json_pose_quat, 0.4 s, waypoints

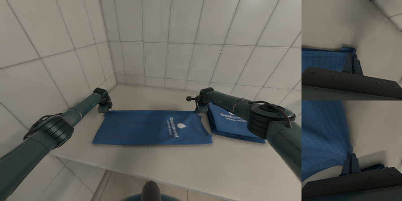R 692 -326 833, 35 -8 -93, 94 -4 35, 3. L 697 314 827, 34 16 -93, 94 -5 33, 4. Base. Head 0 36. Camera 117 0 1347, 81 0 -59, 0 -100 0
{"right": {"position": [0.692, -0.326, 0.833], "rotation": [0.150, 0.714, 0.676, 0.102], "gripper": 0.003}, "left": {"position": [0.697, 0.314, 0.827], "rotation": [0.063, 0.702, 0.686, 0.178], "gripper": 0.004}, "base": [0.000, 0.000, 0.000], "head": [0.002, 0.629]}

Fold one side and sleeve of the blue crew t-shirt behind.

{"right": {"position": [0.692, -0.327, 0.833], "rotation": [0.150, 0.715, 0.676, 0.102], "gripper": 0.002}, "left": {"position": [0.696, 0.314, 0.828], "rotation": [0.063, 0.703, 0.686, 0.178], "gripper": 0.001}, "head": [0.003, 0.629]}
